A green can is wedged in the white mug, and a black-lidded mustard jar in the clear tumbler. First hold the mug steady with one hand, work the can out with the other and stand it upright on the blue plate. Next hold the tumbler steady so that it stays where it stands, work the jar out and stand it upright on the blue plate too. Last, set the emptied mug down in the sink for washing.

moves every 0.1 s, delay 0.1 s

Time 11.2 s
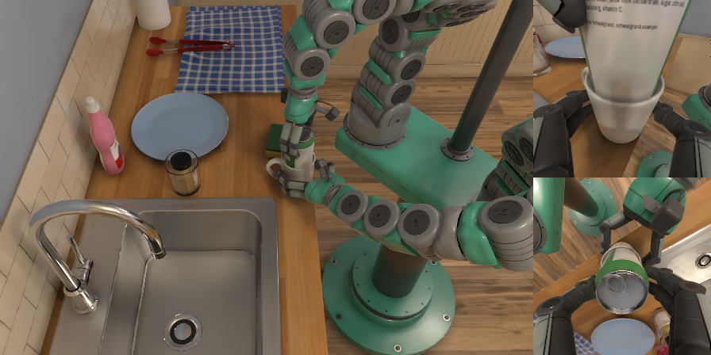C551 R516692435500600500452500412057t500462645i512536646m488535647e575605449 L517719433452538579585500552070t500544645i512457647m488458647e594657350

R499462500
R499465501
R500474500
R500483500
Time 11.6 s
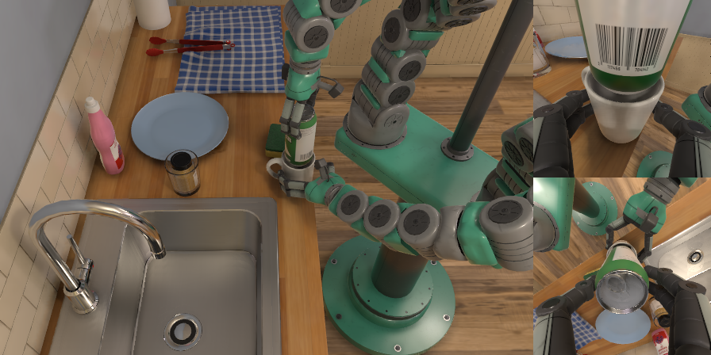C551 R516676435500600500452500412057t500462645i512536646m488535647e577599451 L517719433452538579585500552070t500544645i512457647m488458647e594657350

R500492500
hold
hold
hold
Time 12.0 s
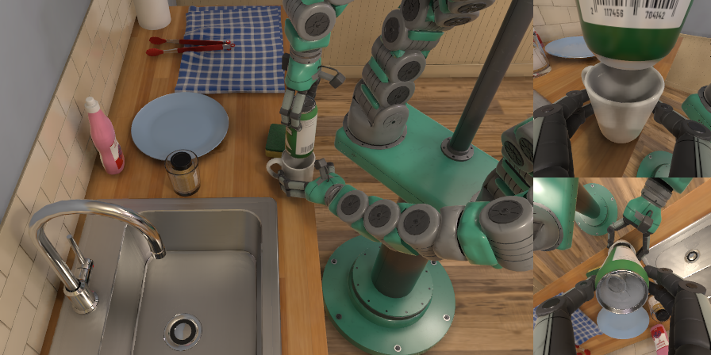C551 R516672435500600500452500412057t500462645i512536646m488535647e576597452 L517719433452538579585500552070t500544645i512457647m488458647e594657350

R495499503 Lt500481498i500515499m500515499
R489499507 Lt500501500i500500501m500501500
R478499514 Li500499500m500499500
R469498520 Lt500501500i500499500m500499500
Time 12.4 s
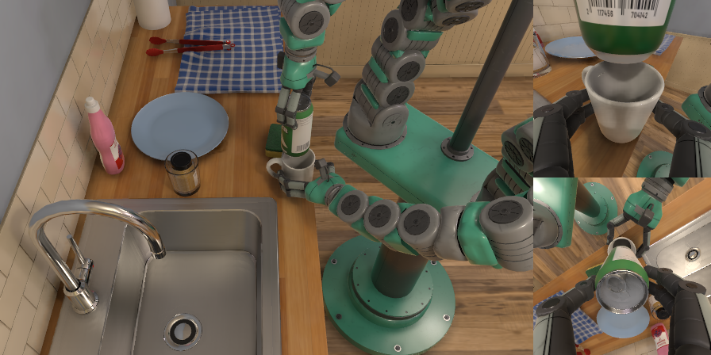C551 R513672437500600500452500412057t500462645i512536646m488535647e574597453 L517719433452538579585500552073t500546645i512455647m488457647e594657350

R460499526e464494510 Lt500501500i500498500m500498500
R455499529e460495512 L501498499t500502500i500498500m500497500
R452501531 L502493496t500507500i500492500m500491500
R451504531 L504486493t500513500i500487500m500487500
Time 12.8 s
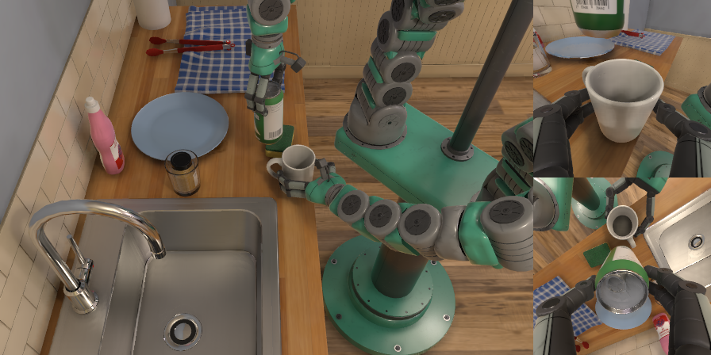C551 R496672448501600500452500412057t500462645i512536646m488535647e559594457 L517718433452538579585500552078t500549645i512453647m488454647e595657350

R452508531 L505477489t500515500i500484500m500484500e511474503
R453511530 L505470487t500511500i500489499e512468505
R453512530 L495469487
R453513529 L482472489
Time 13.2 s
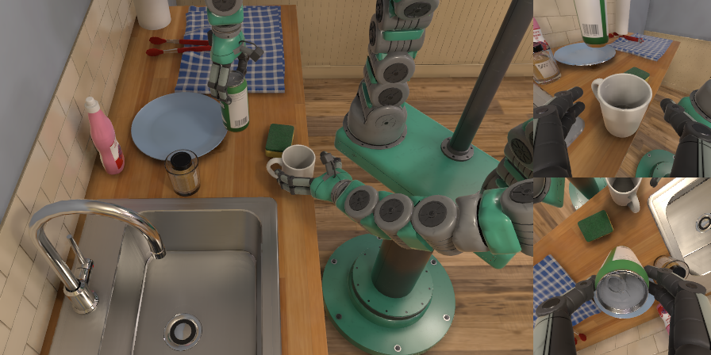C551 R476676461501600500452500412057t500462645i512536646m488535647e539594466 L519708428452538579585500552109t500564645i512438647m488438647e599647351

R453515530 L466476493i500499500
R453514530 L453482496
R453514530e456513519 L444488497
R453513529 L440494498
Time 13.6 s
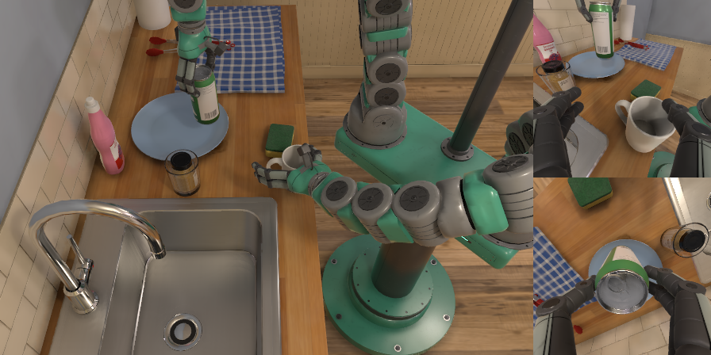C551 R456682473501600500452500412057t500462645i512536646m488535647e519597475 L504699426453539579586499551112t500565645i512436647m488437647e591638356

R454515529 L440498499m500499500
R456514527 L440501498
R464517523 L439503498
R473518517 L440503497
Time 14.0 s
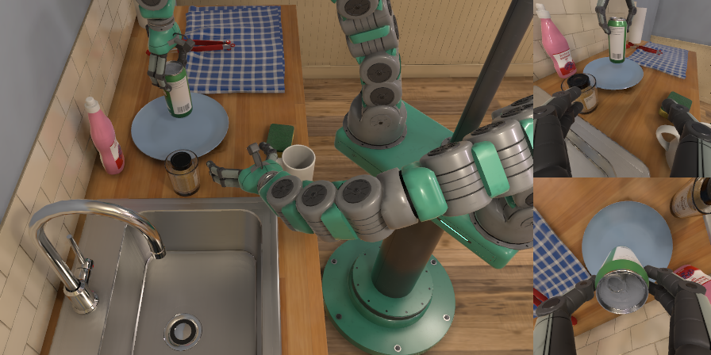C551 R438689486501600500452500412057t500462645i512536646m488535647e501604484 L479697425453539580586499551112t500565645i512436647m488436647e569639364

R483520510 L445503498
R492519504 L451504498
R498516500 L465502499
R499511499 L478502499
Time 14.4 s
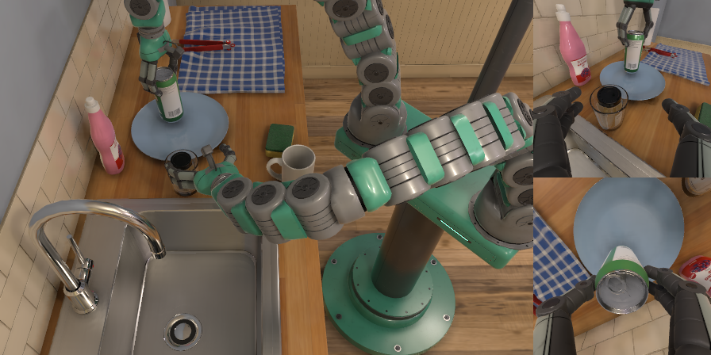C551 R432697489501600500452500412057t500462645i512536646m488535647e492610488 L457698424453539579586499551112t500565645i512436647m488436647e550646373

R500506500 L490502499
hold
R501500500
hold
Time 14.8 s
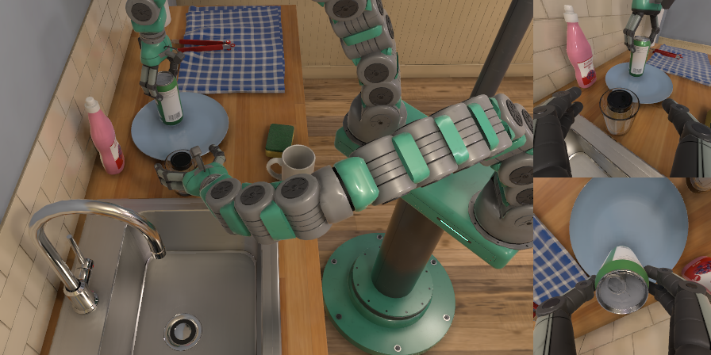C551 R431700490500600500452500412057t500462645i512536646m488535647e492611488 L453699424452538579586500552112t500565645i512436647m488436647e545649375

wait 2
R500501500t500529493i500477495m500478495 L499500500
Rt500525496i500482498m500482497
Rt500503504i500497503m500499503
Rt500480505i500525504m500520504
